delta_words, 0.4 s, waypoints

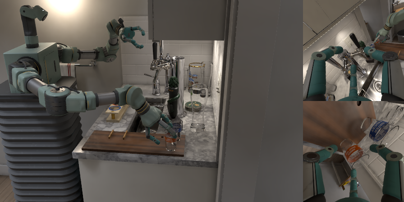R 55 592 1104, 61 79 6, 78 -62 9, 90, tips 0 -53 147, 46 26 147, -46 27 147. L -71 266 1556, 65 21 -73, -75 0 -66, 61, tips 0 38 147, 33 -19 147, -33 -19 146. Base. Camera 678, -1 37 93, 100 2 0

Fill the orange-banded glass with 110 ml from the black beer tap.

R down 2 close 1t500500500i500500500m500500500 L right 0 close 1t500500500i501500500m500500500 B500500500
